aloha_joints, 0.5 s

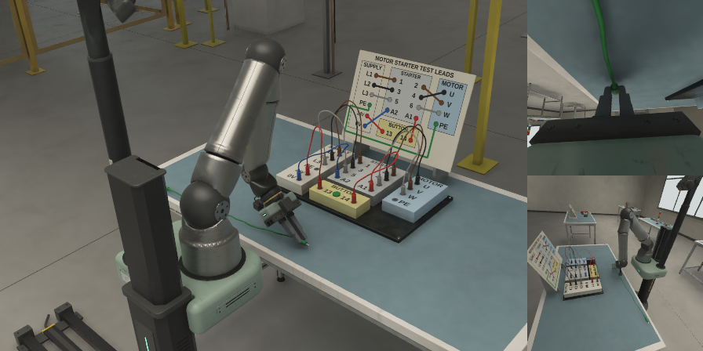R joints -7 41 19 140 -73 57 4, 330 -25 870, 2 -70 -71, 100 3 0, 12. Torso joints 565. Base. Camera -710 -1002 1888, 60 63 -49, 70 -71 -7
[-0.117, 0.714, 0.334, 2.438, -1.270, 0.994, 0.068, 0.11, 0.565, 0.000, 0.000, 0.000]

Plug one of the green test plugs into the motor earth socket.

[0.234, 0.295, 0.430, 2.431, -0.882, 0.838, -0.534, 0.00, 0.565, 0.000, 0.000, 0.000]
